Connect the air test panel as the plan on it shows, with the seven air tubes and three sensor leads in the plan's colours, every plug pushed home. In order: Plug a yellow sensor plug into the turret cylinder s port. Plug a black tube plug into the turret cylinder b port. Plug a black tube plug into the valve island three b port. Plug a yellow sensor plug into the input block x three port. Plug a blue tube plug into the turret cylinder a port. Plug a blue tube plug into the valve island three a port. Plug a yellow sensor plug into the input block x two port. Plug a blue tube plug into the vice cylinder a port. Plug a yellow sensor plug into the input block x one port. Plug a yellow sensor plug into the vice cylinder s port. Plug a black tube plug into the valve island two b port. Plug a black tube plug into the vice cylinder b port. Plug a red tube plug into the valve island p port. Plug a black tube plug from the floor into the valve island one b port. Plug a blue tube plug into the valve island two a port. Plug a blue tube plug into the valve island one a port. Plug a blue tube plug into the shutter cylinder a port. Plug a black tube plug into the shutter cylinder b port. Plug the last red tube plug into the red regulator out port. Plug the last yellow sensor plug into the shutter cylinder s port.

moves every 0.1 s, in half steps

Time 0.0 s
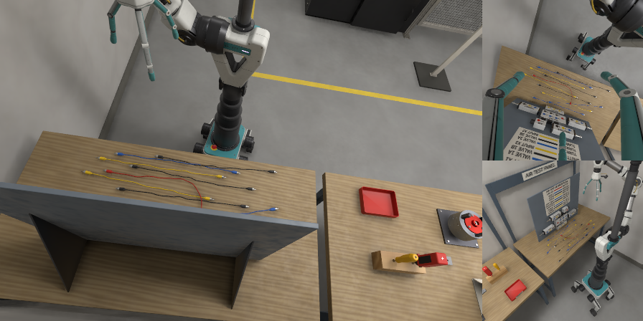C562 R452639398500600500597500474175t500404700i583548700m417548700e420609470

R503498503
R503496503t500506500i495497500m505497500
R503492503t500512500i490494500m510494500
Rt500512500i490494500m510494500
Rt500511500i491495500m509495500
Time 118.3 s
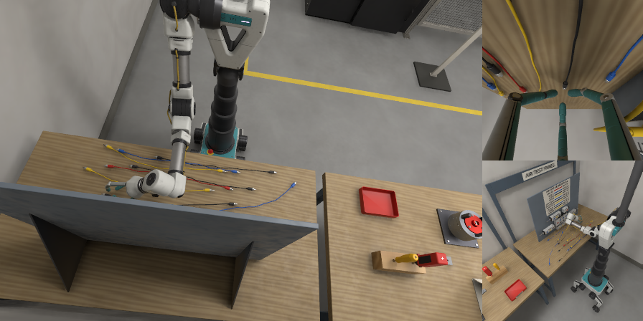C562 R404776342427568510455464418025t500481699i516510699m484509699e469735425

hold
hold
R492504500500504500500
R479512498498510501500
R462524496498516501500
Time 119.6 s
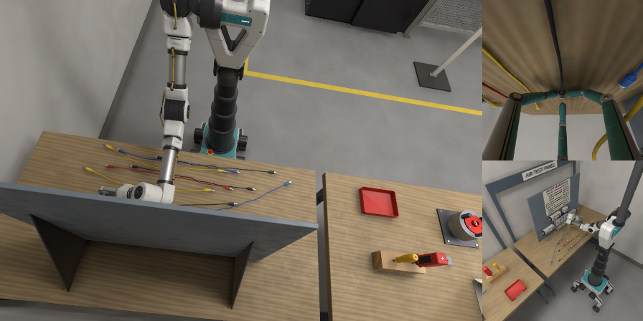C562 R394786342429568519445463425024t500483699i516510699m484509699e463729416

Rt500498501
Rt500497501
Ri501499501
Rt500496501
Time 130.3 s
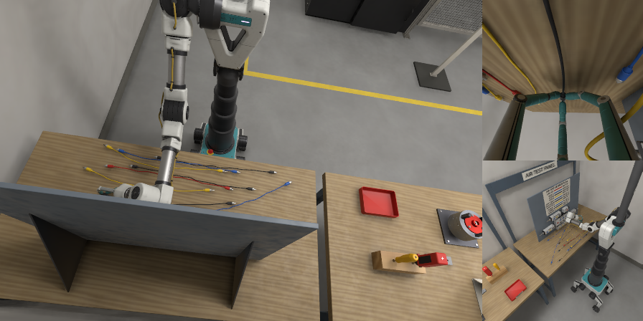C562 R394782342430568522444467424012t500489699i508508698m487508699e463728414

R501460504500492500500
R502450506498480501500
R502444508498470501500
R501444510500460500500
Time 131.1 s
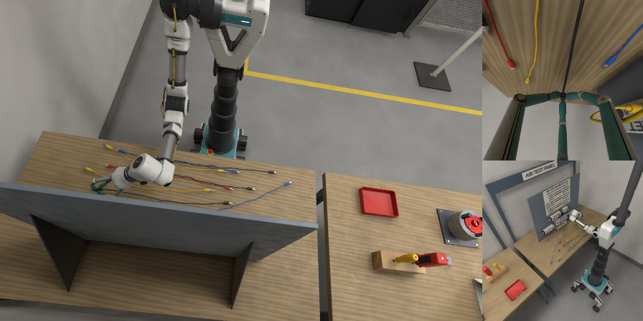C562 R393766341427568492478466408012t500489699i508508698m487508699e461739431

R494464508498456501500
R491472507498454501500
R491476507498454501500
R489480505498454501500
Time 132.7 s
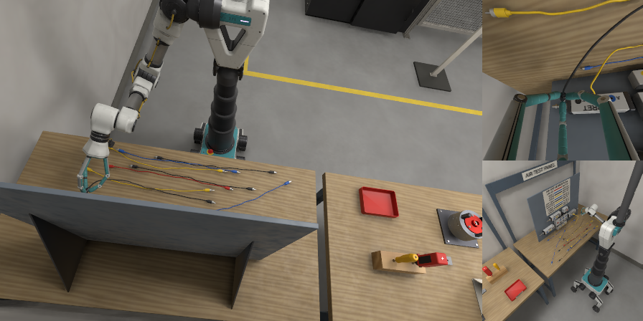C562 R387755336474568432570464438012t500489699i508508698m487508699e425742468

R485506456498462501500
R486510450499466498500
R487512448499470498500
R489510455499478498500
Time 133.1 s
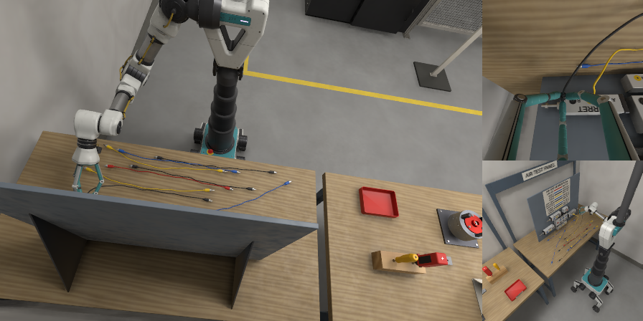C562 R385758327489568428580464453012t500489699i508508698m487508699e415736465

R493508467498484501500
R497504482
hold
R503498497500498500500
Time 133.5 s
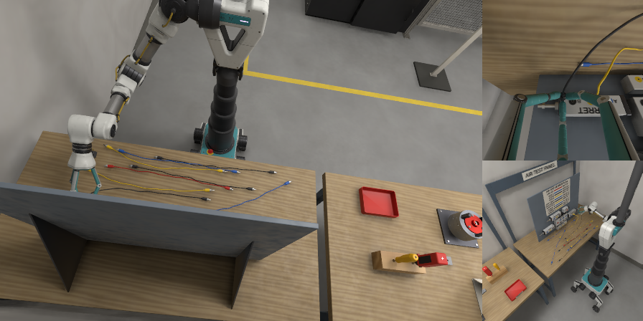C562 R384759324492568427583463457012t500489699i508508698m487508699e412734463

hold
R502496501
hold
hold
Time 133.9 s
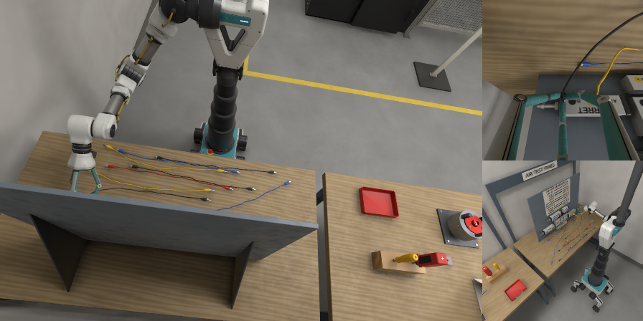C562 R384759324493568427583463458012t500489699i508508698m487508699e411733462

hold
R516500491502500499500
R530502481502498499500
R535504471504498499500
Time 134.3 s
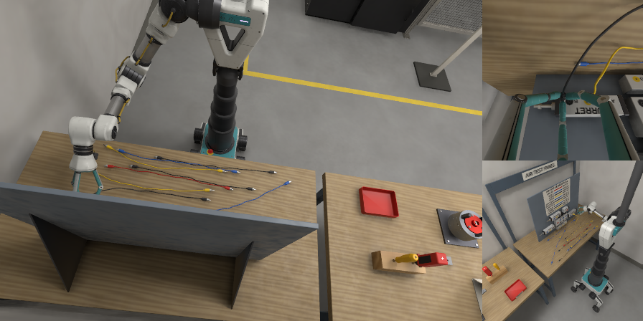C562 R386759322493568427583463458012t500489699i508508698m487508699e412733461

R531504470
R518500474
R509498479
R504496484
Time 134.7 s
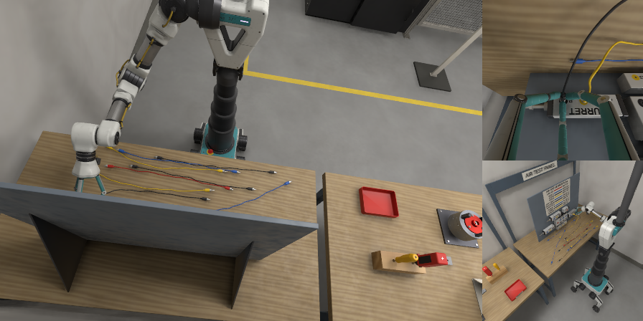C562 R390760317494570428583464457012t500489700i508508698m487508699e414733456

R501496487
R501494489
R501494487
hold
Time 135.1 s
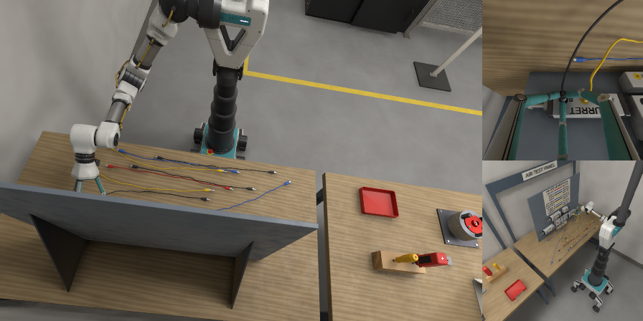C562 R389760315494570429583464457013t500489700i512506698m487508699e414733454

hold
hold
hold
hold
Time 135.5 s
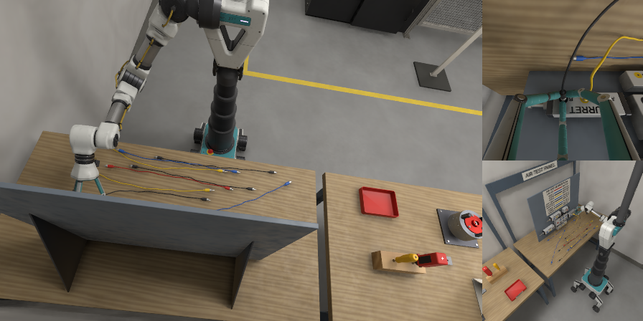C562 R389760315494570428583464458013t500489699i512506699m487508699e414733453

hold
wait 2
R503496497
R503496495
hold
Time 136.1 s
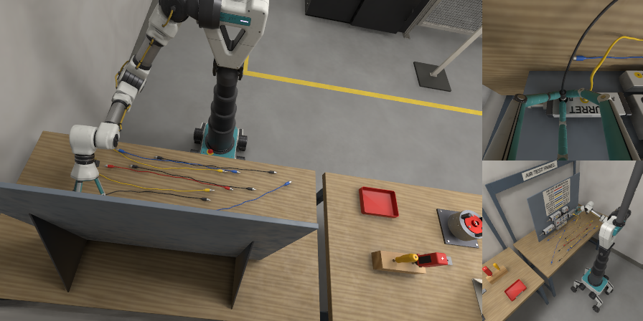C562 R389760315494570429583464457014t500489699i512506699m487508699e414733453

R503496495
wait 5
Rt500505499i495495498
Rt500501500i500500501
Rt500499500i501500500m499501500
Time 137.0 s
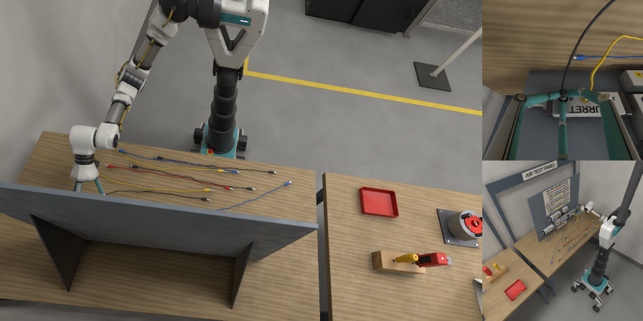C562 R389760314494570429583464457015t500488700i514506699m487507699e414732453

Rt500498500i501501500m498501500
Rt500498499i501501499m496502500
Rt500497500i502501500m495503501
Rt500497500i503501500m493505501
Ri501500500m492505502
Rm491506502
R502496499m490506503
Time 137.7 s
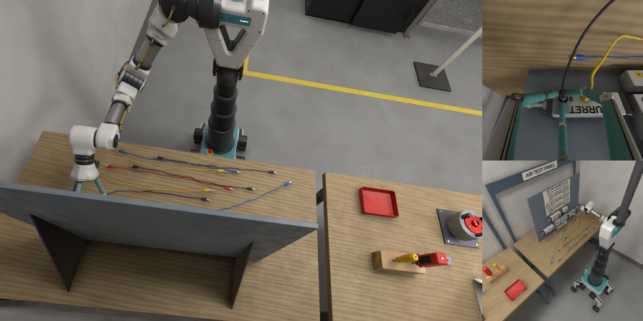C562 R389760314494570428583464457021t500483700i517508699m486508698e414732453

R502498501496498501500i499500500m489507503
R503500503490500503500m489507503
R502502508482500503500m488507503e518518532
R504506513474500503500m488507503e528528548
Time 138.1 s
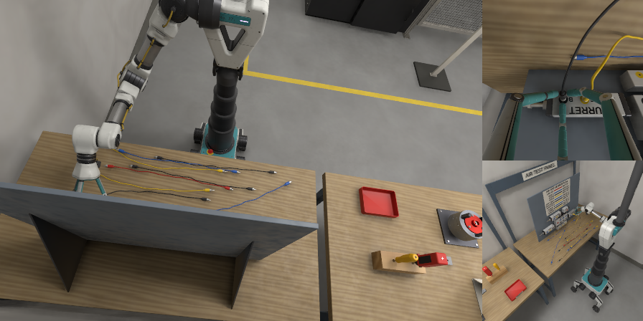C562 R390760315493565424583462460023t500483700i516508699m483510699e415734455

R503508518466500504500m489507503
R504512520459500503500
R502512522457502504500
R502512522457502504500m499501500
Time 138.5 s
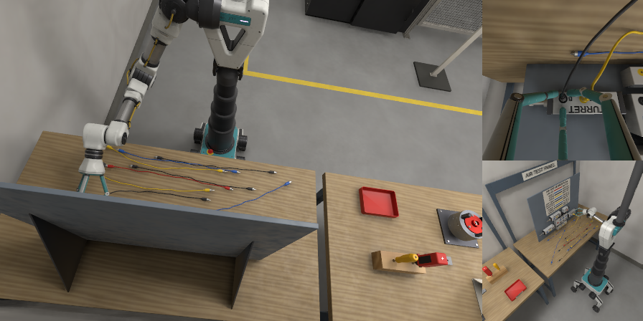C562 R390761317492546411584455469030t500483700i515508699m473516701e421740466

R502514522462502505500t500497500i501501500m507496498
R503512518466502504500m509494498
R502510516472502504500i502502501m508495499
R503506512480500504500
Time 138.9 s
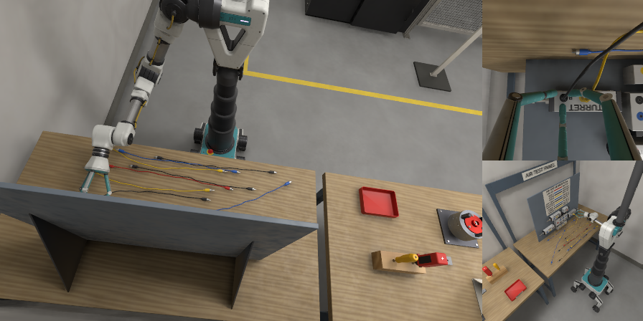C562 R390762319491528404585452478026t500480700i516509699m483510700e427743474

R502502508488500501500i502502501
hold
Ri502501500
Ri500499500
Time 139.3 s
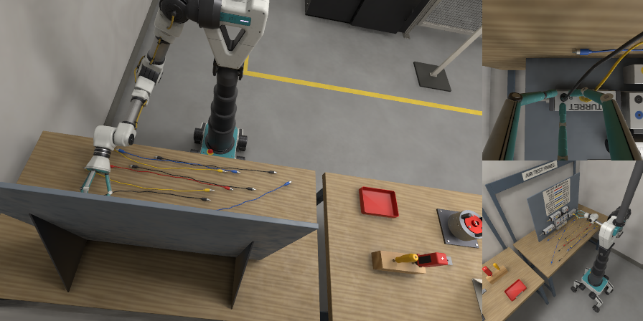C562 R390763319491525404585451479027t500480700i517511700m483510700e427743476

hold
hold
Rt500514498i483490494m517490494
hold
Rt500514497i484491494m517490493
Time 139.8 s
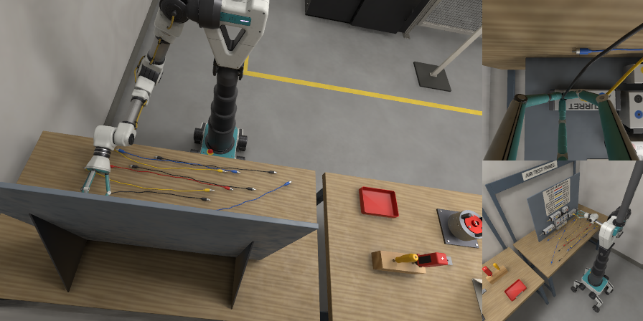C562 R390762319491524403585451480004t500492698i508504697m492504697e427743476

Rt500514497i483492493m517491492
Rt500514496i483492492
R502498501i483491492
Rt500512496
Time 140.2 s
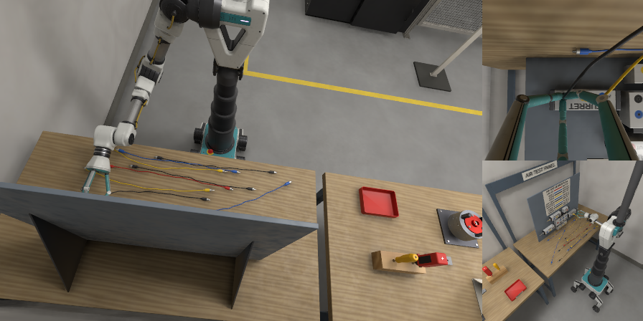C562 R390762320491524403585451480003t500494699i507504697m492505697e427743476

hold
hold
R504492499
R504488499
R505488495
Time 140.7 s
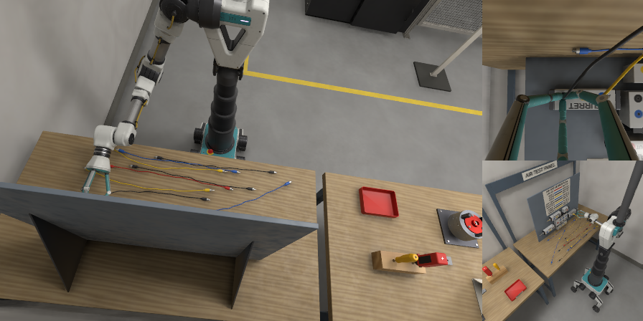C562 R390762320491524403585451479003t500494699i507504697m492505697e428743476

R503490489
R501492483
R502494479
R501496475
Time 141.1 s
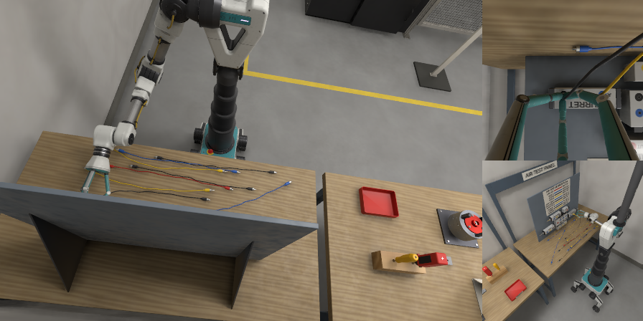C562 R390761319491525404585451479003t500494699i507504696m493504696e428743475

R501496473
hold
hold
hold
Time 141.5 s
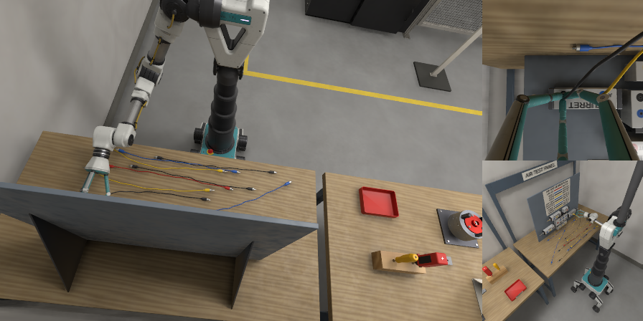C562 R390761318491525404585451479003t500494699i508504696m493504696e427743474

R501496487
R503496495
R502498501
R504498505
